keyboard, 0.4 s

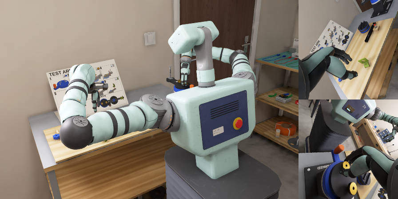R 181 531 1391, 1 100 1, -38 2 -92, 20, tips 13 22 105, 18 55 105, 4 54 105. L -249 463 984, 1 100 0, 8 0 -100, 32, tips 12 -17 105, 20 -62 106, 6 -62 105. Base. Camera 692, -2 41 91, 100 5 0

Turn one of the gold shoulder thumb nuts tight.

R> d1 r1 e14 x16 thumb 0 1 -1 index -1 0 0
